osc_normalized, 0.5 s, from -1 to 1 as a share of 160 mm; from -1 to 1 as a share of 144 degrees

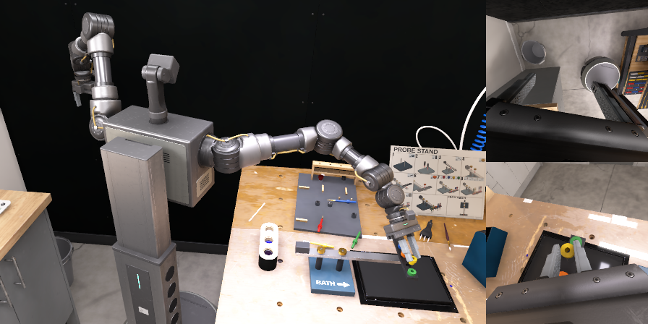R 105 -924 161, -49 -54 -68, -74 67 0, 24. L 308 576 344, 0 0 -100, 0 -100 0, 110. Base. Camera -1000 -755 1083, 79 32 -51, 39 -92 2

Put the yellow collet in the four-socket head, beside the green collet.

[0.033, 0.030, -0.095, 0.000, 0.000, -0.004, 0.60, 0.000, 0.000, 0.000, 0.000, 0.000, 0.000, -1.00, 0.000, 0.000, 0.000]
